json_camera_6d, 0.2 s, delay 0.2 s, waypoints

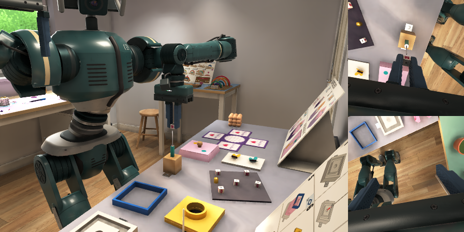R -296 -119 460, 0 97 26, -62 20 -76, 110. L -2 24 782, 0 97 25, -88 -12 47, 14. Base. Camera 1199, 0 -97 -26
{"right": {"position": [-0.296, -0.119, 0.460], "rotation": [0.788, 0.160, -0.595, -0.616, 0.199, -0.762], "gripper": 0.110}, "left": {"position": [-0.002, 0.024, 0.782], "rotation": [-0.480, 0.221, -0.849, -0.877, -0.120, 0.465], "gripper": 0.014}, "base": [0.000, 0.000, 0.000]}

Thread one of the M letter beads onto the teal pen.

{"right": {"position": [-0.296, -0.119, 0.460], "rotation": [0.788, 0.160, -0.595, -0.616, 0.199, -0.762], "gripper": 0.110}, "left": {"position": [-0.004, 0.032, 0.775], "rotation": [-0.483, 0.220, -0.847, -0.875, -0.120, 0.468], "gripper": 0.010}, "base": [0.000, 0.000, 0.000]}
